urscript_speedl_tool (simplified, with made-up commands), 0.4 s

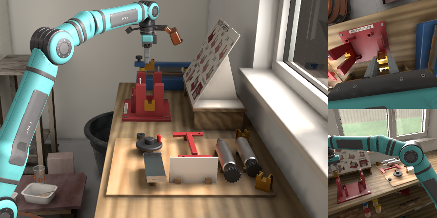R -66 465 1876, 0 100 0, -5 0 100, 27. Base. Camera 1459, 1 35 94, 100 -2 0

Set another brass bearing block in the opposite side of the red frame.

speedl(in_tool([0.000, 0.001, 0.036, 0.00, 0.00, 0.00]), a=5)
rq_move(255)
set_base([0.000, 0.000, 0.000])
